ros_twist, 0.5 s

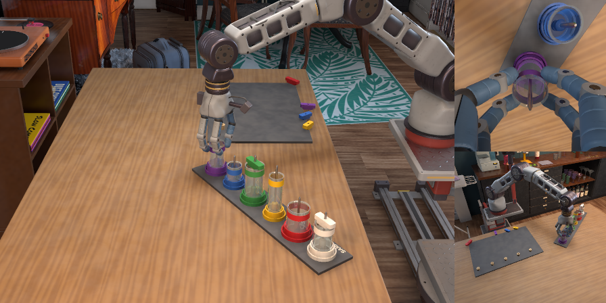R 959 290 83, 1 0 -100, 44 90 0, 25, tips 18 -21 146, 18 20 146, -18 20 146, -18 -20 146. Base. Camera 943 1577 772, -1 -88 -48, -100 0 1

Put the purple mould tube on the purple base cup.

twist: {linear: {x: -0.003, y: -0.008, z: 0.059}, angular: {x: 0.00, y: -0.01, z: -0.01}}
gripper: {position: 0.043}
thumb: {thumb_x: 0.000, thumb_y: -0.017, thumb_z: 0.001}
index: {index_x: 0.000, index_y: 0.020, index_z: 0.001}
middle: {middle_x: 0.000, middle_y: 0.018, middle_z: 0.001}
ring: {ring_x: 0.000, ring_y: -0.020, ring_z: 0.001}
cmd_vel: {linear: {x: 0.000, y: 0.000}, angular: {z: 0.000}}
